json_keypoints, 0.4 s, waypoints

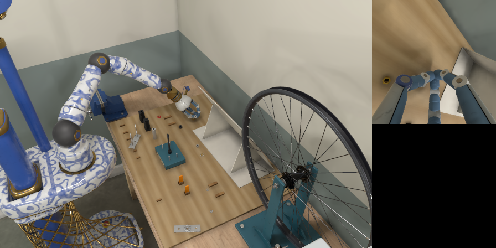R 694 90 46, 58 -22 -78, 7 -95 32, 0, tips 0 -7 145, 7 3 147, -5 4 147. Base. Camera 127 -1099 1140, 29 69 -66, 90 -42 -4
{"arm": {"points": [624.5, 116.1, 140.2, 693.4, 99.5, 42.9, 694.9, 80.6, 49.2], "thumb": [0.0, -6.9, 145.1], "index": [6.9, 2.6, 147.4], "middle": [-4.6, 3.9, 147.0]}, "base": [0.0, 0.0, 0.000]}

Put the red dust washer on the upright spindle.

{"arm": {"points": [631.5, 114.3, 146.1, 694.3, 100.0, 44.4, 696.1, 80.9, 50.1], "thumb": [0.0, -6.8, 144.9], "index": [1.4, 1.5, 144.4], "middle": [-1.0, 1.8, 145.0]}, "base": [0.0, 0.1, 0.000]}
